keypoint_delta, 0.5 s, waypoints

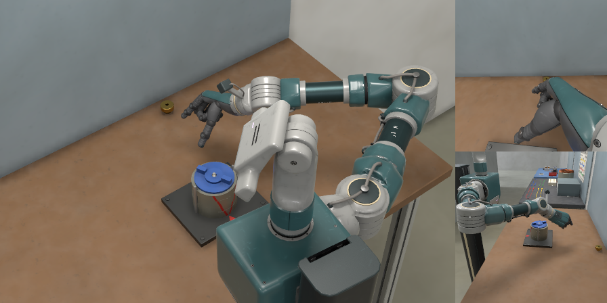R -97 1283 1277, -60 75 -28, -41 1 91, 64, tips 16 -8 124, 15 98 126, 6 44 74, -10 41 64, -22 39 58. Base. Camera 1420, -1 73 68, 100 1 0

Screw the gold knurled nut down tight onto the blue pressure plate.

R452519560473522578559522582t500501500i500502499m500500500r500500502l500500500 B499499500
